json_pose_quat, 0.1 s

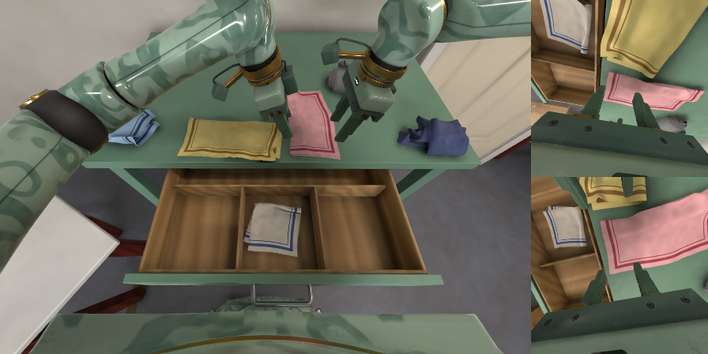R 529 -160 859, 1 18 -98, 100 0 1, 49. L 534 -45 865, 0 -37 -93, 100 0 0, 49. Base. Head 0 60. Camera 212 0 1186, 50 0 -87, 0 -100 0
{"right": {"position": [0.529, -0.160, 0.859], "rotation": [0.061, -0.703, -0.705, -0.070], "gripper": 0.049}, "left": {"position": [0.534, -0.045, 0.865], "rotation": [0.134, 0.695, 0.694, -0.132], "gripper": 0.049}, "base": [0.000, 0.000, 0.000], "head": [0.001, 1.047]}

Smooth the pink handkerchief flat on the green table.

{"right": {"position": [0.532, -0.166, 0.856], "rotation": [0.070, -0.704, -0.704, -0.066]}, "left": {"position": [0.536, -0.063, 0.859], "rotation": [0.134, 0.693, 0.695, -0.139]}}
